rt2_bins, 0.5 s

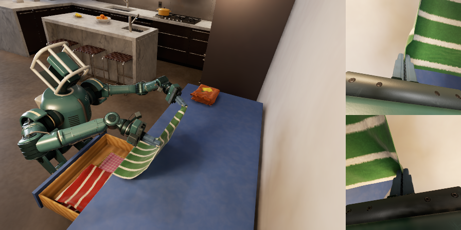R 691 -172 1170, 96 8 -28, 28 0 96, 2. L 693 171 1169, 85 -46 -25, -28 0 -96, 2. Base. Camera 930 -752 1761, -25 78 -57, 93 37 10

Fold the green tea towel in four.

0 149 128 122 128 125 128 252 148 128 122 129 124 128 246 128 128 128
